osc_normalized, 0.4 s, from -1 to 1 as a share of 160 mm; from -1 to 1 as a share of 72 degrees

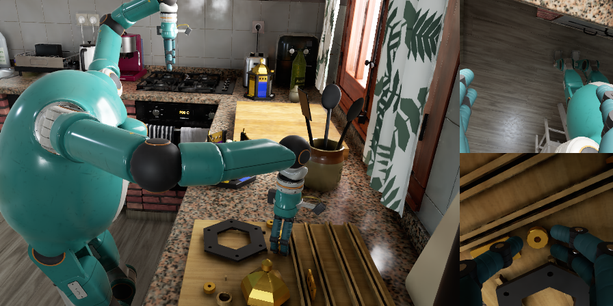R 533 -376 36, -1 -2 -100, -49 -87 2, 29, tips 0 -23 145, 12 23 146, -12 23 146. L 261 354 327, 0 0 -100, 0 -100 0, 126, tips 0 75 145, 12 -74 147, -12 -74 147. Base. Camera 302 -1084 580, 12 91 -40, 99 -12 3

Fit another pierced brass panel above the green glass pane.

[0.001, 0.000, -0.035, 0.000, 0.000, 0.000, 0.53, 0.000, -0.036, 0.014, 0.000, 0.018, 0.010, 0.000, 0.017, 0.010, 0.000, 0.000, 0.000, 0.000, 0.000, 0.000, -1.00, 0.000, 0.000, 0.000, 0.000, 0.000, 0.000, 0.000, 0.000, 0.000, 0.000, 0.000, 0.000]
